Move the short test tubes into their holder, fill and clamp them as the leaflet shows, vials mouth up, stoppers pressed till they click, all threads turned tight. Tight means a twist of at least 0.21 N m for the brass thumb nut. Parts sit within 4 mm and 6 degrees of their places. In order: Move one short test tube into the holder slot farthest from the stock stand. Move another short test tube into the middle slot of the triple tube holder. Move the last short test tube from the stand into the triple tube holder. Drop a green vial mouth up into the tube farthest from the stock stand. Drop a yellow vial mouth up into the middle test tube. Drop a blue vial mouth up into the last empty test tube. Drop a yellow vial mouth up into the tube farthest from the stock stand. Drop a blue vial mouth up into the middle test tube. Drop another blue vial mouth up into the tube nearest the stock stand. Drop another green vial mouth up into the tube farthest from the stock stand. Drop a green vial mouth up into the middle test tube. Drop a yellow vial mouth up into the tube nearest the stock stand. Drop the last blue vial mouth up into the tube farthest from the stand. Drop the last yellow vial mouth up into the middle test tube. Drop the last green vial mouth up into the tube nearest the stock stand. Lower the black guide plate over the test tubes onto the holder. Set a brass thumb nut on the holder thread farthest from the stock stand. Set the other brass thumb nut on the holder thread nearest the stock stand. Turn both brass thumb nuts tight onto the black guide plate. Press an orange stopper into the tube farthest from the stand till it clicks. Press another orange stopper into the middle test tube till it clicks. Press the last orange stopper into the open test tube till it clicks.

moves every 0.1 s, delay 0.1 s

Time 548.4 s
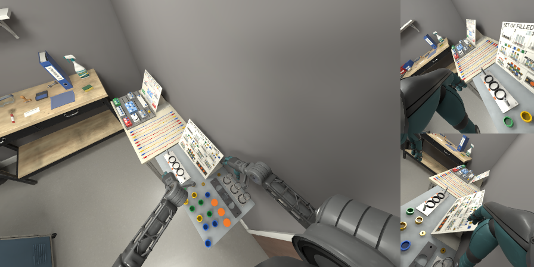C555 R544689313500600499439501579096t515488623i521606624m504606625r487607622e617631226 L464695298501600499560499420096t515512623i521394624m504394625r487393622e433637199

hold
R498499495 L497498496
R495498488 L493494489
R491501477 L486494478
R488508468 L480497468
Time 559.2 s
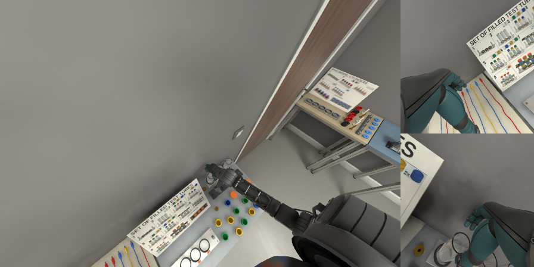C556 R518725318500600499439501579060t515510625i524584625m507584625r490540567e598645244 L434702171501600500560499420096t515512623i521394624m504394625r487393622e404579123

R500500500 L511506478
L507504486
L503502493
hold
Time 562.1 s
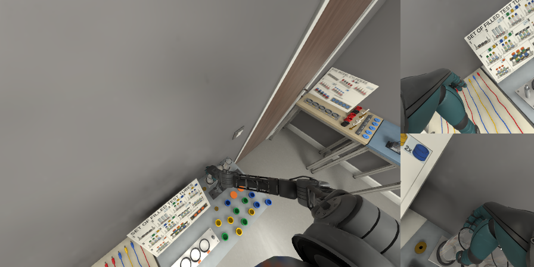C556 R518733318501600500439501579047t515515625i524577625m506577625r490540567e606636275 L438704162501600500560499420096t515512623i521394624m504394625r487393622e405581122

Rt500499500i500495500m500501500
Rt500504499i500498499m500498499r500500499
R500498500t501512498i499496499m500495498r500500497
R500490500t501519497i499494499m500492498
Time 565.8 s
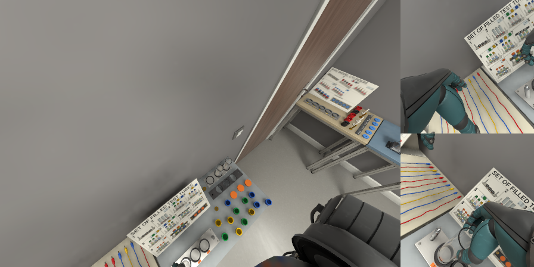C556 R479725201501600500416501554043t515517624i524574626m507575625r490543556e580645218 L438704162501600500560499420096t515512623i521394624m504394625r487393622e405581122

R500513500500500500500
R499512500
R500507500
hold
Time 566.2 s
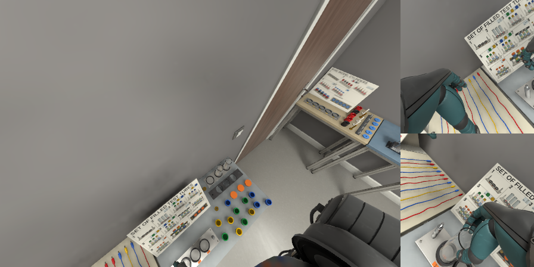C556 R479730201500600500416500554043t515517624i524574626m507575625r490543556e578646219 L438704162501600500560499420096t515512623i521394624m504394625r487393622e405581122

hold
Rt502513498i499493499m499493498
Rt501504500i500498500m500498500
Rt500499500i500501500m500501500
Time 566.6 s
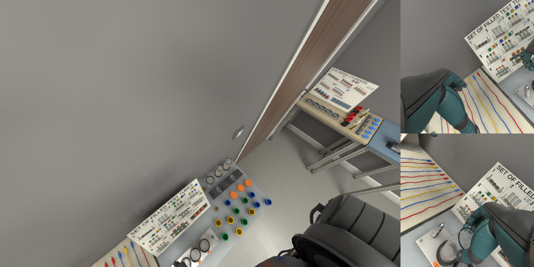C556 R479731201500600500416500554043t516517624i524574626m506575625r490543556e578646219 L438704162501600500560499420096t515512623i521394624m504394625r487393622e405581122

Rt499497500i500503500m501503500
Rt499496500i500505500m500505500
Rt500493500i500509500m500508500r500499504
Rt500495500m500506500r500499505
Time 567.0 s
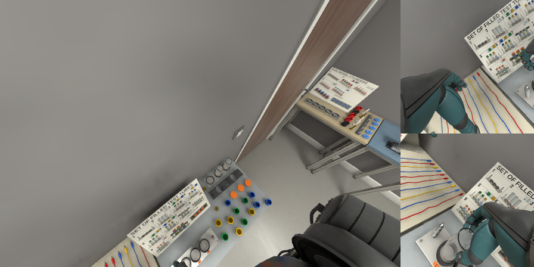C556 R479731201500600500416500554051t515513625i524579626m507580625r490543556e578646219 L438704162501600500560499420096t515512623i521394624m504394625r487393622e405581122

Rt500498500i500504500m500503500r500499505
R500499500r500499505
R500491500r500499505
R501481501
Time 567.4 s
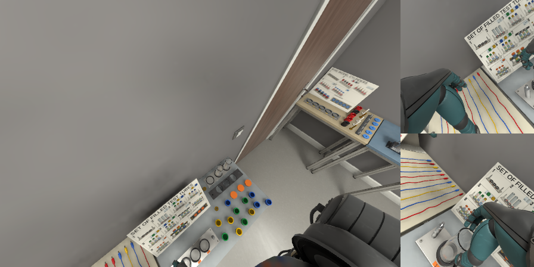C556 R479730201500600500416500554060t515509625i524584626m507584625r490541563e578646219 L438704162501600500560499420096t515512623i521394624m504394625r487393622e405581122

R504472507
R507468517500501500500
R514476532500502500500
R519487544500502500500e527500522
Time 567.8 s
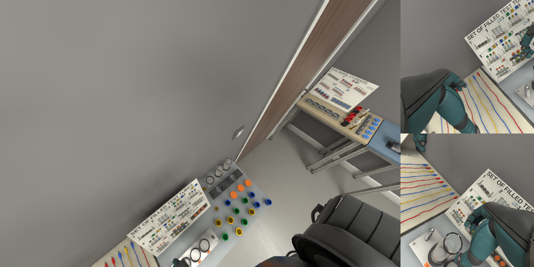C556 R481719206500600500416500554060t515510625i524584626m507584625r490540566e585645219 L438704162501600500560499420096t515512623i521394624m504394625r487393622e405581122

R521493551501503500500e526500527
R521493551501503500500e525498526
R521494550500504500500e524496525
R521494551500504500500e523495526
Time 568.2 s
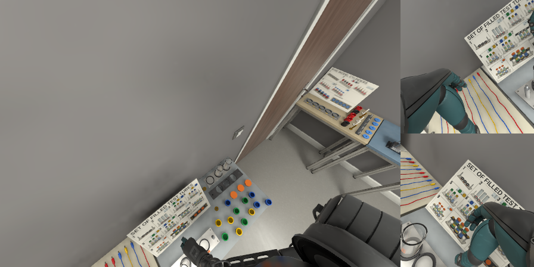C556 R491715227500600500418500558060t515510625i524584626m507584625r490540566e596644229 L438704162501600500560499420096t515512623i521394624m504394625r487393622e405581122

R521494551500504500500e522494526
R522494550500505500500e521493526
R522495550500505500500
R521494550500505499500
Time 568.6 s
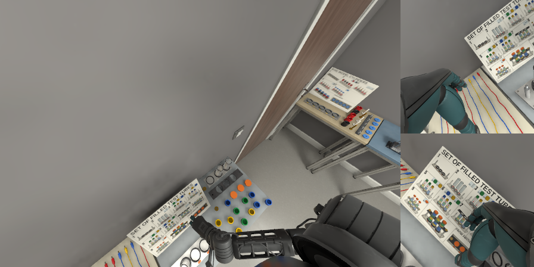C556 R500713248500600500423500563060t515510625i524584626m507584625r490540566e606641240 L438704162501600500560499420096t515512623i521394624m504394625r487393622e405581122

R521494550500505499500
R522494550500505500500
R522494551500505500500e517485529
R521495551500505500500e515484530
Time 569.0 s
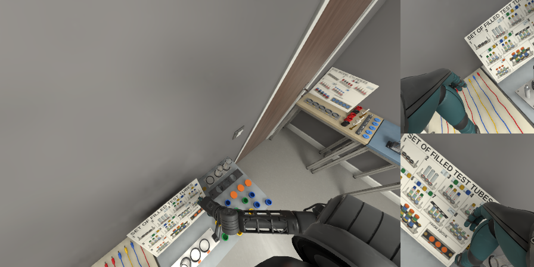C556 R509710270500600499427501569060t515510625i524584626m507584625r490540566e614637251 L438704162501600500560499420096t515512623i521394624m504394625r487393622e405581122

R521497551501505500500e513485527
R522501549501504500500
R521507549500504500500
R520511550500504500500
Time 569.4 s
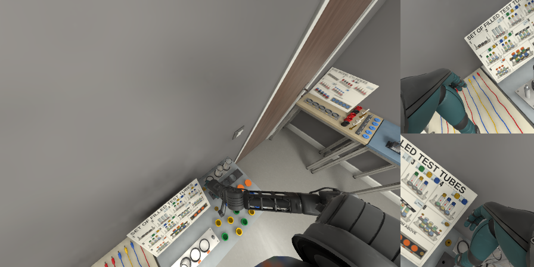C556 R518710291500600500432501573060t515510625i524584626m507584625r490540566e619630263 L438704162501600500560499420096t515512623i521394624m504394625r487393622e405581122

R521513550500504500500
R522513549500504500500
R521512549500504500500
R520513548500503500500
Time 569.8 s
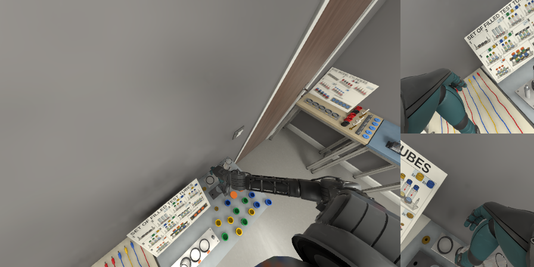C556 R527715313500600499437501577060t515510625i524584626m507584625r490540566e621626272 L438704162501600500560499420096t515512623i521394624m504394625r487393622e405581122

R518514543500502500500e495494519
R516515536500502500500e493497515
R510516522e493503507
R504516510e493507501
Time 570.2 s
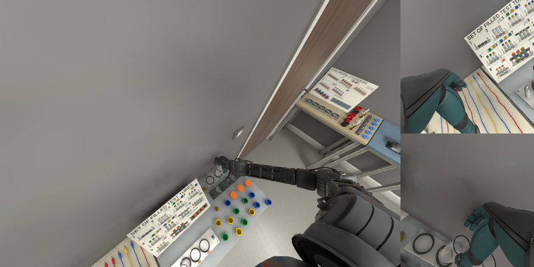C556 R534722330500600499439501579060t515510625i524584626m507584625r490540566e619624279 L438704162501600500560499420096t515512623i521394624m504394625r487393622e405581121

R501510502e495505499
Re498502499
hold
hold
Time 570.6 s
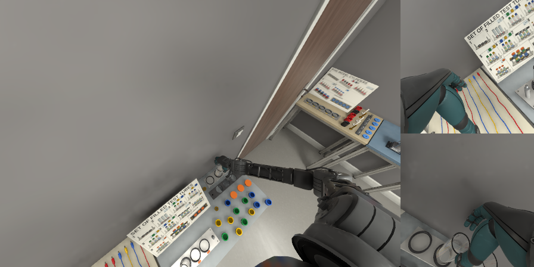C556 R535725331500600499439501579060t515510625i524584626m507584625r490540566e617625280 L438704162501600500560499420096t515512623i521394624m504394625r487393622e405581122

R500505500
R500511500
R500516499
R500518500t500505500i500496500m500495500
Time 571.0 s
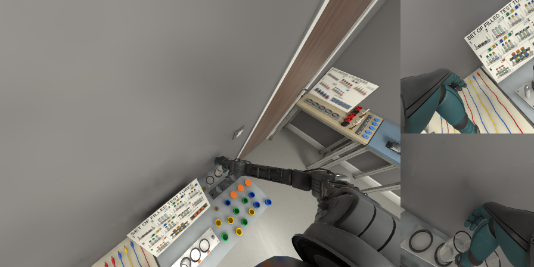C556 R535728331500600499439501579060t515510625i524584626m507584625r490540566e616627279 L438704162501600500560499420096t515512623i521394624m504394625r487393622e405581122

R500514500
R500507501i500496500m500495500
R501503500t500504500i500495500m500495500
Rt500504500i500494500m500495500
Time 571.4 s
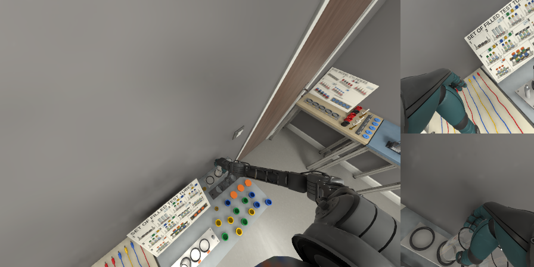C556 R535733331500600499439501579050t515514625i524580626m506579626r490540566e613630278 L438704162501600500560499420096t515512623i521394624m504394625r487393622e405581122

R500500500t500504500i500494500m500495500
Rt500499500i500494500m500500499
Rt500503499i500498499m500498499
R500499500t501511499i499496499m500495499r500500498
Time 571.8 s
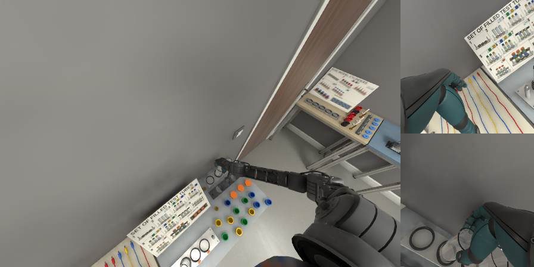C556 R535733331500600499439501579046t515514625i524574626m506576625r490540566e613630277 L438704162501600500560499420096t515512623i521394624m504394625r487393622e405581122

R500490499t501519497i499494498m500492498r500500497
R499480496t501519497i499492499m500492498
R495475484i499490499m499490498r500500497
R489474469500498500500r500500497
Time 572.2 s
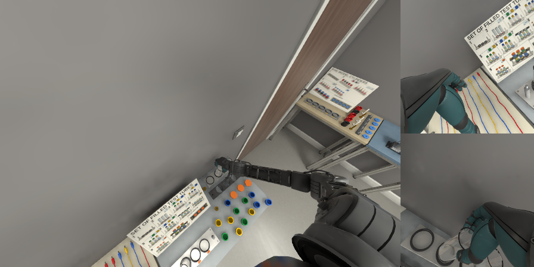C556 R535728330501600499439501579043t515517624i524574625m507576625r490540563e615628278 L438704162501600500560499420096t515512623i521394624m504394625r487393622e405581122

R484476457500497500500e512495488
R482479453500497500500t502518497i499491498r500501497e509499485
R482480450500497500500e507501483
R482480449500496500500
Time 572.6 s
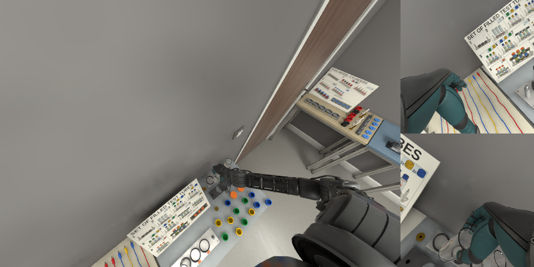C556 R528718312500600499436501577043t515517624i524574626m506575625r490541559e620626272 L438704162501600500560499420096t515512623i521394624m504394625r487393622e405581122

R482480450500495500500r500501498
R483481451500495500500
R482483450500495500500
R482487449500495500500t500519496r500501499
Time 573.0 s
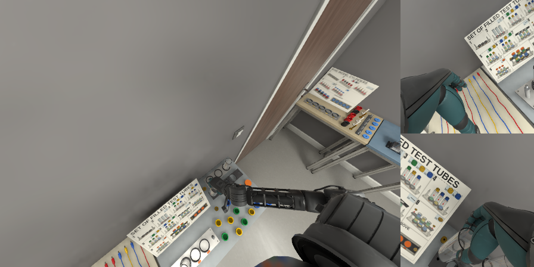C556 R521709290500600500431501572043t515516625i524574626m506575625r490542557e622627264 L438704162501600500560499420096t515512623i521394624m504394625r487393622e405581122

R482497448499495500500e492512478
R482507448499495500500e488514477
R481511449500494500500
R481512448500494500500
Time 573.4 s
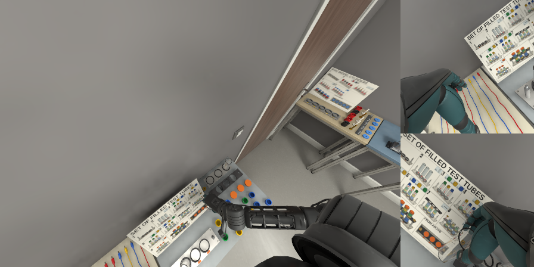C556 R513709268500600499426501567043t514517624i524574626m506575626r490543556e619632254 L438704162501600500560499420096t515512623i521394624m504394625r487393622e405581122

R482512448500495500500
R482512448500495500500
R482512448499495500500
R481512448499495500500e481509475
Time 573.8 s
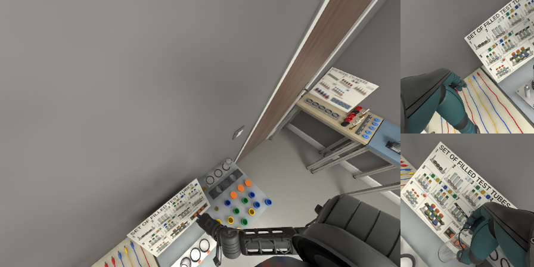C556 R505714246501600500421501561043t514517624i524574626m506575626r490543556e612638241 L438704162501600500560499420096t515512623i521394624m504394625r487393622e405581122

R481512448500496500500e479508475
R482512449500496500500t502518497m500491497
R484511453500496500500
R486509459
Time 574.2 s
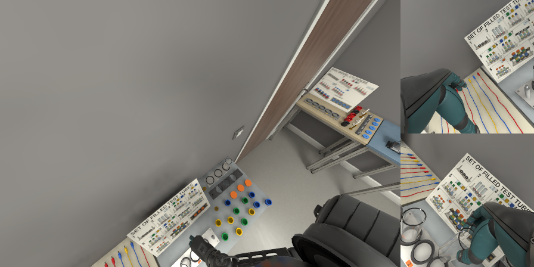C556 R497719223501600500417501556043t515517624i524574626m506575625r490543556e603641230 L438704162501600500560499420096t515512623i521394624m504394625r487393622e405581122

R489506470500498500500
R493504479
R497502490
hold
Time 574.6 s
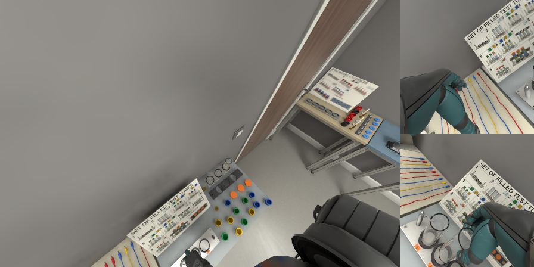C556 R493722212501600500416501554043t515516624i524574626m506575625r490543556e597642222 L438704162501600500560499420096t515512623i521394624m504394625r487393622e405581122

hold
hold
R499508500
R498516500
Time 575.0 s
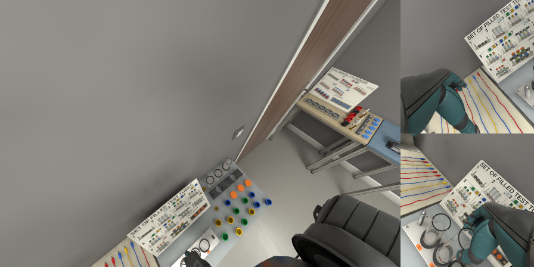C556 R493722211501600500416501554043t515516624i524574626m506575625r490543556e596642222 L438704162501600500560499420096t515512623i521394624m504394625r487393622e405581122

R498517500
R499514500
R500513500
R500511500
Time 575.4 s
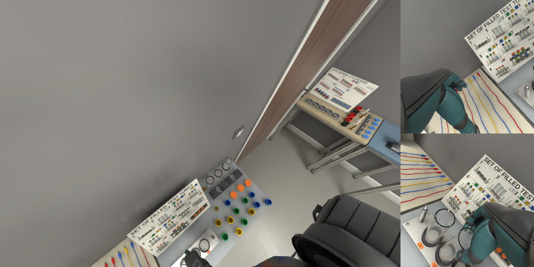C556 R492729211501600500416501554043t515516624i524574626m506575625r490543556e593643222 L438704162501600500560499420096t515512623i521394624m504394625r487393622e405581122

R500507500
hold
hold
hold
Rt500509499i499496499m500495499
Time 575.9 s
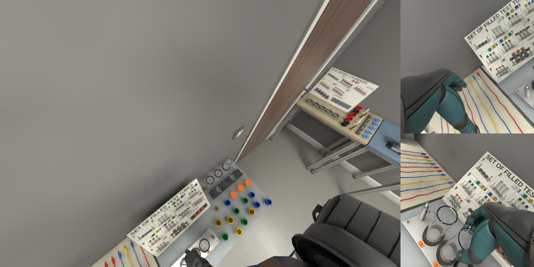C556 R492731211501600500416501554043t515516624i524574626m506575625r490543556e592644222 L438704162501600500560499420096t515512623i521394624m504394625r487393622e405581122

Rt500499500i500499500m500499500
Rt500498500i500502500m500502500
Rt500497500i500504500m500504500
Rt500493500i500511500m500509500r500499502
Rt500494500i500509500r500498506
Rt500497500i500505500r500497507
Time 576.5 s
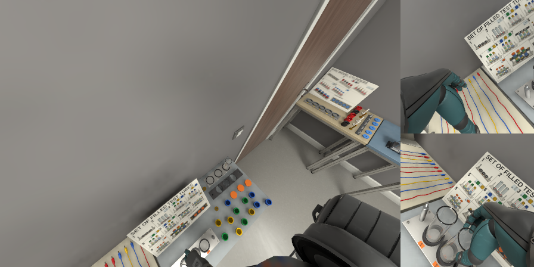C556 R492731211501600500416501554052t515512625i524579626m506580625r490543557e592644222 L438704162501600500560499420096t515512623i521394624m504394625r487393622e405581122

Rr500498506
R500495500t500501500r500499504
R500486500
R502476504e511497502
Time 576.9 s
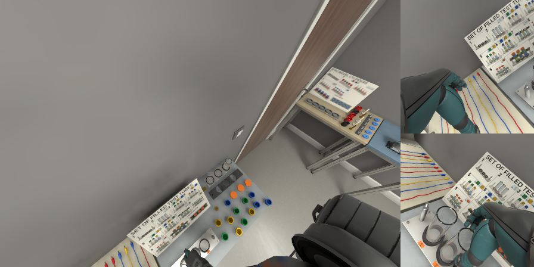C556 R492731211501600500416501554060t515509624i524584626m506584625r490540564e592643222 L438704162501600500560499420096t515512623i521394624m504394625r487393622e405581122

R505468511500501499500r500500501e517495506
R511473524500502499500
R517486539500503500500
R522497549500504500500
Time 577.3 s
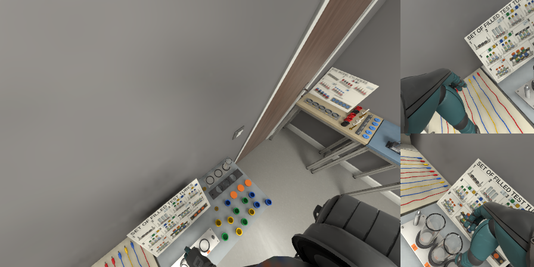C556 R495719216501600500416501555060t515509624i524584626m506584625r490540566e599642224 L438704162501600500560499420096t515512623i521394624m504394625r487393622e405581122

R523501551500505500500
R523501551500505500500
R523501551501505500500e520493528
R523501551501506500500e518492528
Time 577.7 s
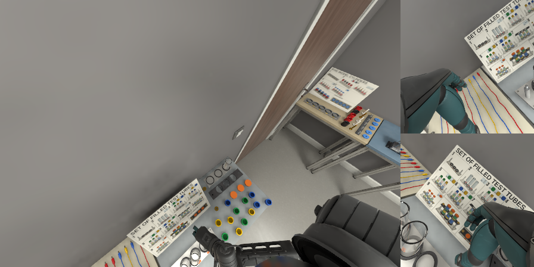C556 R504719238501600499420502560060t515509624i524584626m506584625r490540566e608639234 L438704162501600500560499420096t515512623i521394624m504394625r487393622e405581122

R523501551500507500500
R522500551500507500500
R522500551500507500500
R523500550500507500500
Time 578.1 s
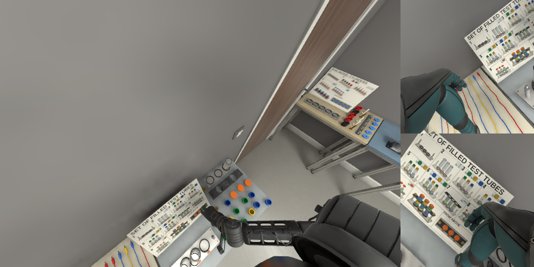C556 R514719260501600499426501568060t515509624i524584626m506584625r490540566e616635246 L438704162501600500560499420096t515512623i521394624m504394625r487393622e405581122

R523501551500507500500e512488525
R523501551501507500500e510488526
R523501551501507500500
R523501550500507500500
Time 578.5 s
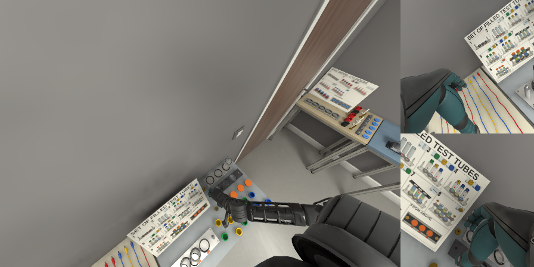C556 R524720281501600499434501575060t515509624i524584626m506584625r490540566e621630256 L438704162501600500560499420096t515512623i521394624m504394625r487393622e405581122

R523500551500507500500
R522500551500507500500
R523501550500507500500
R523501551500506500500e503489523
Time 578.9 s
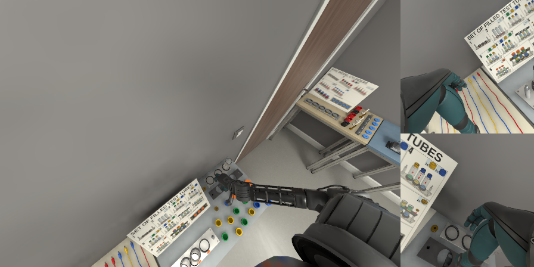C556 R533720303501600499442501581060t515509624i524584626m506584625r490540566e624625265 L438704162501600500560499420096t515512623i521394624m504394625r487393622e405581122

R523500551500506500500e502488524
R522500551501506500500e500489522
R523501550500505500500e498490521
R522502547500504500500e496492519
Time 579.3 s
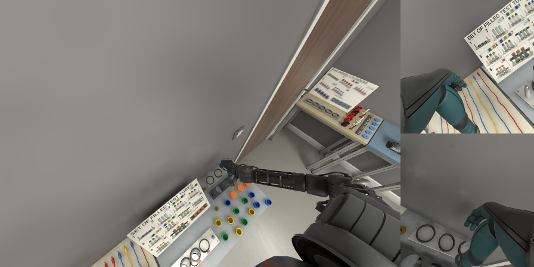C556 R543720325501600499450501586060t515509624i524584626m506584625r490540566e624620275 L438704162501600500560499420096t515512623i521394624m504394625r487393622e405581122

R519504543500503500500e494495517
R514508531500502500500e492501512
R507512517e492506505
R503512506e494507500
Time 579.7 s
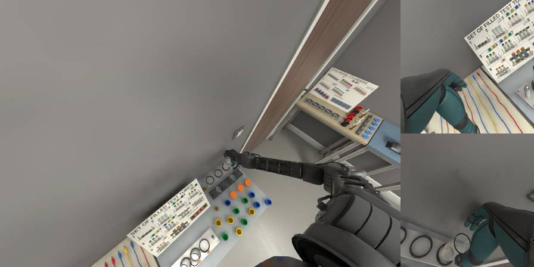C556 R551722343500600499454501589060t515509624i524584626m506584625r490540566e622618282 L438704162501600500560499420096t515512623i521394624m504394625r487393622e405581122

Re497505499
hold
hold
hold
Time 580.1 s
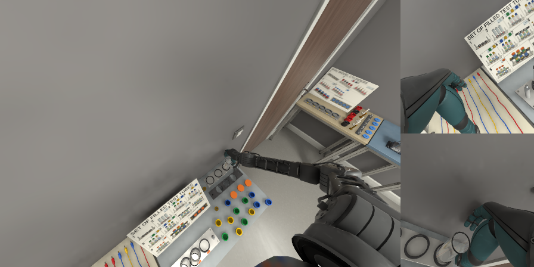C556 R552725345500600499454501589060t515509624i524584626m506584625r490540566e621620282 L438704162501600500560499420096t515512623i521394624m504394625r487393622e405581122

R500505500
R500511500
R499516500
R499518500t500505500i500496500m500495500
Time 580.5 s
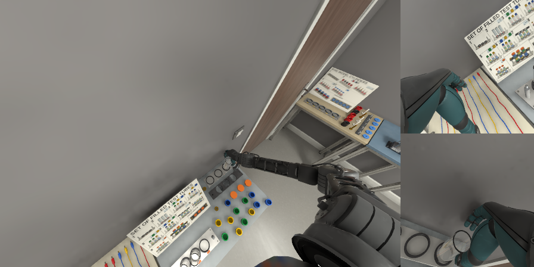C556 R552728345501600499454501589060t515509624i524584626m506584625r490540566e619621282 L438704162501600500560499420096t515512623i521394624m504394625r487393622e405581122

R500514500
R501508500i500495500m500495500
R500503501t500504500i500495500m500495500
Rt500504500i500495500m500495500
